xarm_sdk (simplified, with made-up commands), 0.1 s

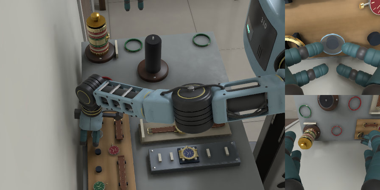R 451 -161 363, 0 0 -100, 0 100 0, 112, tips 19 -66 131, 19 66 131, -19 66 131, -19 -66 131. L 611 82 16, 12 -1 -99, 12 99 0, 23, tips 19 19 108, 19 -19 108, -19 -14 106, -19 14 106. Base. Camera 508 799 1057, -5 -64 -77, -99 10 -2
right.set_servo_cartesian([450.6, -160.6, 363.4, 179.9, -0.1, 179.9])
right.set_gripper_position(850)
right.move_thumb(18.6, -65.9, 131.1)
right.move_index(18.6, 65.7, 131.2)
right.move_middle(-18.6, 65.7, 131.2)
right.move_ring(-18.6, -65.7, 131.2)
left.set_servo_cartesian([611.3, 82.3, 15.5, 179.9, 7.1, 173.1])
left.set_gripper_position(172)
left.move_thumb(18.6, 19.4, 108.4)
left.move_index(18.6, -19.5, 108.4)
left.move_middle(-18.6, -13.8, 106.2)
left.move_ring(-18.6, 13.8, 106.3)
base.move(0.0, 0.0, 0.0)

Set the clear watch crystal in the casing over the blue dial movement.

right.set_servo_cartesian([450.7, -160.5, 363.4, 179.9, -0.1, 179.9])
left.set_servo_cartesian([611.9, 82.8, 17.2, 179.9, 7.1, 173.1])
left.set_gripper_position(60)
left.move_thumb(18.6, 15.0, 106.4)
left.move_index(18.6, -13.0, 105.5)
left.move_middle(-18.6, -13.3, 105.9)
left.move_ring(-18.6, 13.3, 106.0)
base.move(0.0, -0.2, 0.0)
